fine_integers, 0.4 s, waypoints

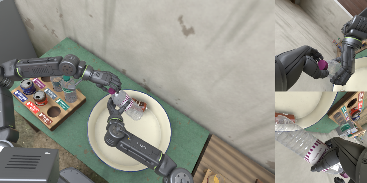R 525 27 320, 100 4 6, 0 79 -61, 58, tips 13 4 106, 18 76 107, 3 72 106, -11 72 103, -23 77 91. L 497 73 387, 24 -54 -80, -26 76 -59, 37, tips 13 -15 104, 18 -65 105, 3 -65 105, -10 -66 102, -23 -67 92. Base. Camera 141 -131 1119, 49 14 -86, 54 -82 18
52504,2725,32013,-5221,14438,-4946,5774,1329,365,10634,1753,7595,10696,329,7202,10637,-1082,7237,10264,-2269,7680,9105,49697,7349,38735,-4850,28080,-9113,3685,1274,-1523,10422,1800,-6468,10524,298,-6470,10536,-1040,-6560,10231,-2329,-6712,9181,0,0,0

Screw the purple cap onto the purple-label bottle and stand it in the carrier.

52492,2746,32024,-5222,14438,-4948,4233,1178,2247,10657,1740,6773,10739,417,6068,10433,-1046,6897,10277,-2308,7544,9175,49602,7632,38620,-4796,27828,-9576,2430,1264,-2072,10425,1799,-5650,10525,299,-5621,10539,-1039,-5712,10235,-2332,-5869,9183,2,7,-3
